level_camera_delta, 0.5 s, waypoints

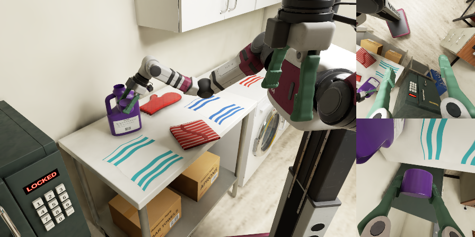R -243 497 890, -59 77 -22, 50 14 -86, 55. L 172 187 356, 0 100 0, 8 0 -100, 100. Camera 727, -1 54 84, 100 2 0

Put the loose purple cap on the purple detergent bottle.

R462394582492498496490 L500500500
